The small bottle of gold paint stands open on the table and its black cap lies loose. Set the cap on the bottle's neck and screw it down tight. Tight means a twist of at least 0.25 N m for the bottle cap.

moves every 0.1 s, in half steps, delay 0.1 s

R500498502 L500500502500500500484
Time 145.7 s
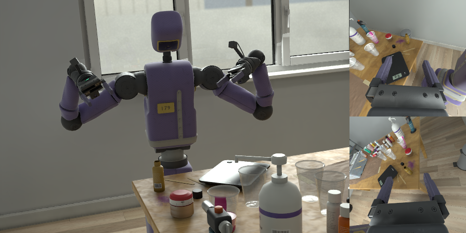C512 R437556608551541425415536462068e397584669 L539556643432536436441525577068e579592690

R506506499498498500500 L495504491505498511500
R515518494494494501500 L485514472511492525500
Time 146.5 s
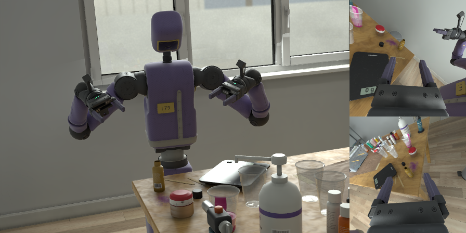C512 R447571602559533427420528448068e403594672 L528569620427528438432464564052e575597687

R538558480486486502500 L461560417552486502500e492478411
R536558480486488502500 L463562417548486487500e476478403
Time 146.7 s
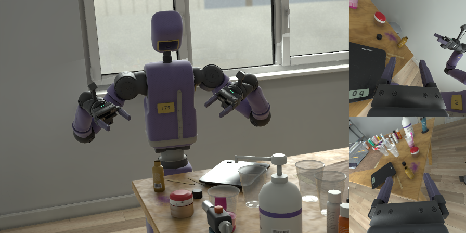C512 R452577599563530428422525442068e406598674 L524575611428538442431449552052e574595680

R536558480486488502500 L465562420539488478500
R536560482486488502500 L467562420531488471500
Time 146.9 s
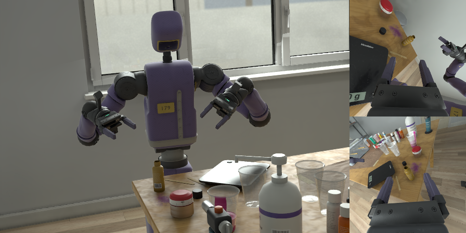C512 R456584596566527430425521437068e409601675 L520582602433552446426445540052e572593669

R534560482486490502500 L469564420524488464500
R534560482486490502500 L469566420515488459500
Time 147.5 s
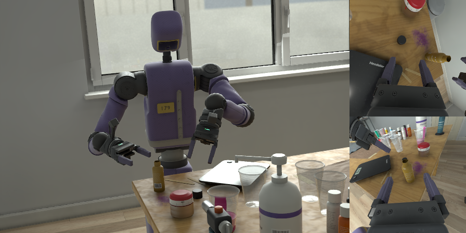C512 R467605590574516435433507426068e419608675 L509605575469582451405477521052e553586645

R515536494490494503500 L496546463494492467500
R510526499492494501500 L500534480492496477500
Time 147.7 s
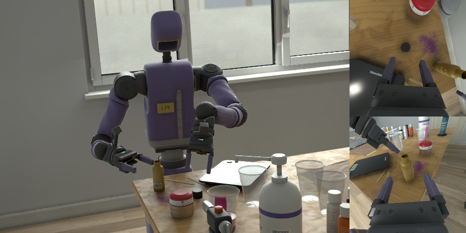C512 R468610588576513436435503424068e422610674 L508611569482584449402491519052e547584641

R506514501 L501518492494498485500
L502506498
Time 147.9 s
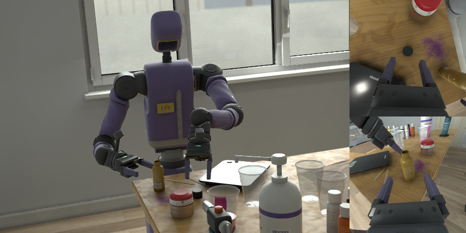C512 R469612588577512437437501423068e424611674 L508615567489584447402499518052e543584640

hold
hold
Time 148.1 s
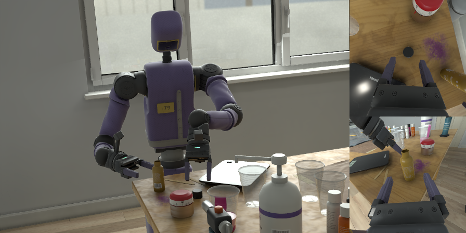C512 R469613588577512437437501423068e424611674 L508615567491584446402500518052e542584640

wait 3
R502498504 L501496506
hold
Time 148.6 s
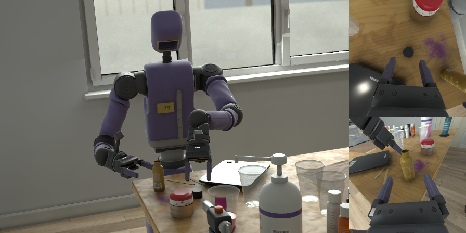C512 R469613588577512437437501423068e424611674 L508615567491584446402500517052e542584640

hold
R504498500 L502500502
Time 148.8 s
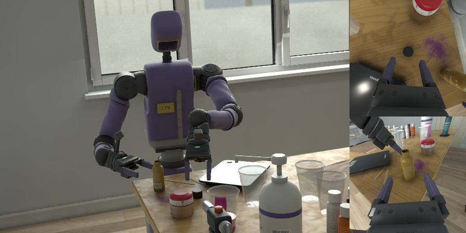C512 R469613588577512437437501423068e424611674 L508615567491584446402500517052e543584640

R517502488500500502500 L501510494
R533508475 L499520488500498500500
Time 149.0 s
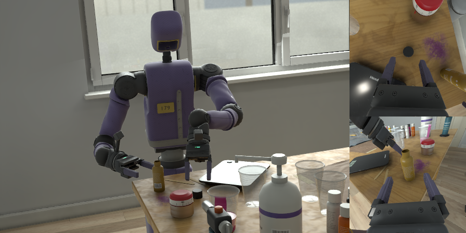C512 R470613588577512437437501423068e424611674 L508615567491584446402500517052e543584640

R544510467 L498528482
R548510463500500500478 L496532481500500500489
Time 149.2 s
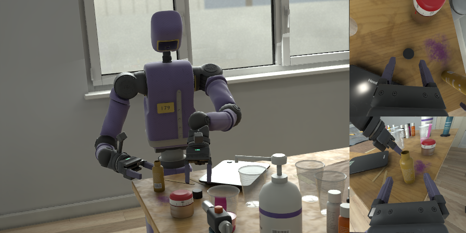C512 R473614585577512437437500423068e427611670 L508617565491584446401500517052e541584640

R541506470 L497526488
R528502481 L499516494
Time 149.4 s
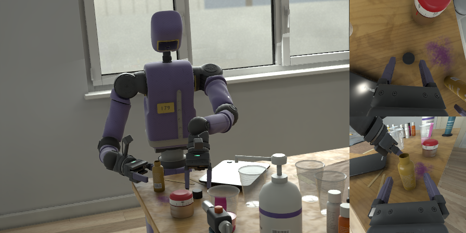C512 R478615581577512437437501423064e430612666 L507621563491584446401500517052e537583639

R515500494 L500506500
hold
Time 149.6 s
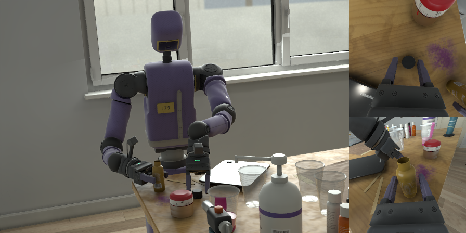C512 R482616578577512437437501423046e433612663 L507624561491584446401500517041e536583638

hold
R500498502500500502460 L502498504500500500460
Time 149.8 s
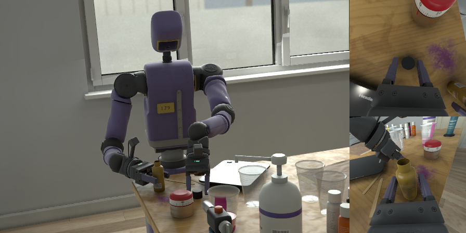C512 R482616578577512437437500423046e433612663 L507624561491584446401500517041e535583638

R500498502500500502460
R502498502498500500460
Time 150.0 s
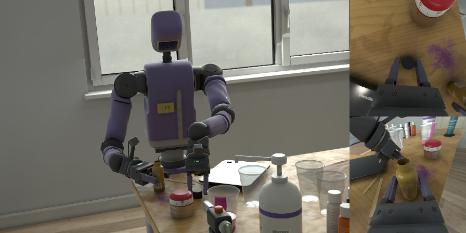C512 R482616578577513437437500423046e433612663 L507624561491584446401500517028e535583638

R502498502498500500464
R502498502500500500500
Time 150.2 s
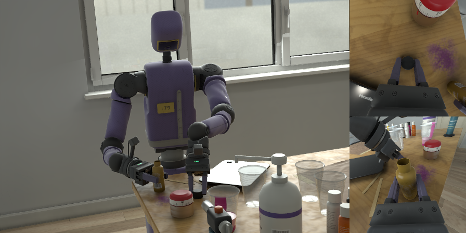C512 R482616578577512437437500423034e433612663 L507624561491584446401500517027e535583638

hold
hold
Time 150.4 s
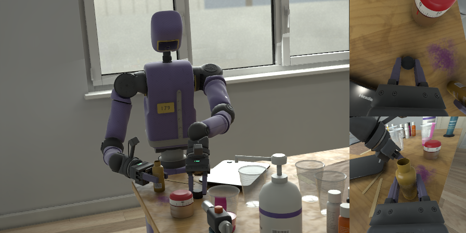C512 R482616578577512437437500423033e433612663 L507624561491584446401500517027e535583638

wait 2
R503494508 L499478508498508502500
R506488515 L495456510494520503500
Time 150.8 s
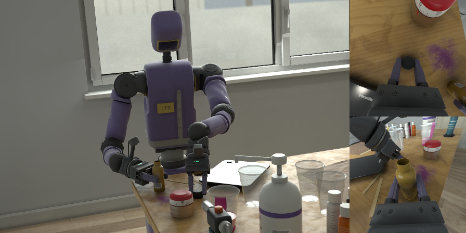C512 R482616578577512437437500423033e433612663 L507624561491584446401500517027e535583638

R512488523 L488440517492528503500
R515490530 L483428524492534503500
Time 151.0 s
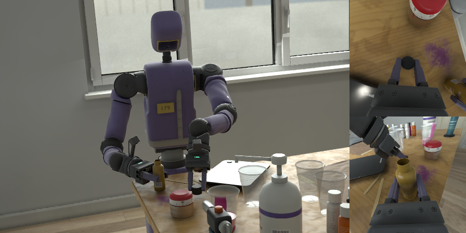C512 R482615579577513437437500423033e432612664 L506619562486583445403500524027e538583639

R514494534 L476424534490536503500
R514498534 L469426543490538503500
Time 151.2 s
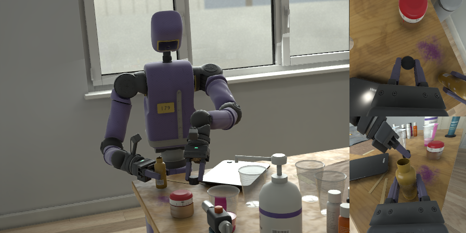C512 R484614582577512437437500423033e432612666 L504612564479581445407500536027e542582639

R515502532 L462434554490538503500
R511504525 L455446561489538505500
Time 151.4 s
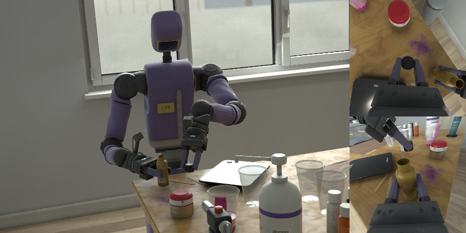C512 R485614585577512437437500423033e432613669 L501604569470578445413501548027e546581640

R508506517 L450462569491538505500
R505506509 L450476573492536503500e507518511
